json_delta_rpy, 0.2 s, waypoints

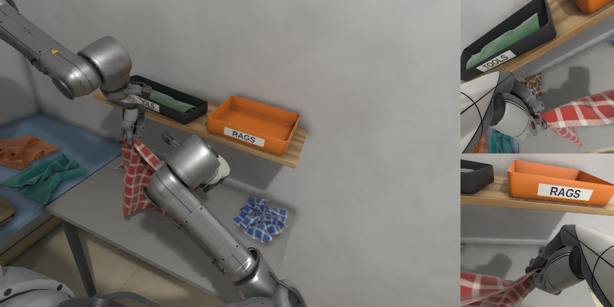R 540 -129 286, 16 39 -91, 92 -39 -1, 0, tips 17 43 135, 27 54 136, 6 52 136, -11 52 131. L 521 77 351, -25 0 -97, -94 -26 24, 0, tips 18 -45 133, 26 -59 135, 6 -59 136, -11 -53 132. Base. Camera 62 -352 752, 78 25 -57, 38 -91 13

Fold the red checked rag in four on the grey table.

{"right": {"position": {"x": -6.2, "y": -3.1, "z": 4.6}, "rotation": {"roll": -3.0, "pitch": 4.1, "yaw": 4.4}, "thumb": {"thumb_x": 2.6, "thumb_y": 22.3, "thumb_z": -9.0}, "index": {"index_x": -5.1, "index_y": -13.8, "index_z": -6.0}, "middle": {"middle_x": -0.7, "middle_y": -7.8, "middle_z": -4.3}, "ring": {"ring_x": 0.0, "ring_y": 0.7, "ring_z": 0.0}}, "left": {"position": {"x": -5.6, "y": 7.5, "z": -10.7}, "rotation": {"roll": -0.7, "pitch": 1.4, "yaw": -2.5}, "thumb": {"thumb_x": 2.0, "thumb_y": -18.6, "thumb_z": -8.2}, "index": {"index_x": -3.5, "index_y": 11.8, "index_z": -5.0}, "middle": {"middle_x": -0.2, "middle_y": 7.3, "middle_z": -3.4}, "ring": {"ring_x": 0.0, "ring_y": 0.1, "ring_z": 0.0}}}
